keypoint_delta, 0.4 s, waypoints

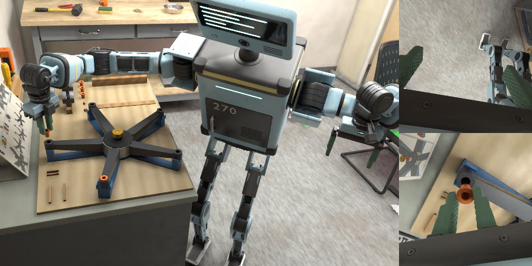R -468 782 1048, 0 100 1, 46 -1 89, 22. L 512 655 848, 0 100 0, -93 0 37, 110. Base. Camera 930, 5 58 81, 100 -9 0

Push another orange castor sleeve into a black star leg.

R501521500510499520490499481 L500500500 B500500500
